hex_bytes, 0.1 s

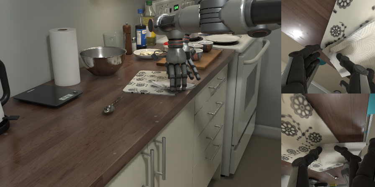R 137 440 1402, -20 95 -24, 71 -2 -70, 32, tips 0 -26 145, 23 103 129, 0 24 147, -23 102 130. L 129 435 1262, 1 98 -19, -6 19 98, 44, tips 0 32 144, 23 -30 146, 0 -30 146, -23 -30 146. Base. Camera 465, -1 35 94, 100 2 0

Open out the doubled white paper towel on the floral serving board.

800800800800800800BEB8008008008008008008008008008008008007FE7D2800800800800A6C800800800800800800800800800800800800800800800
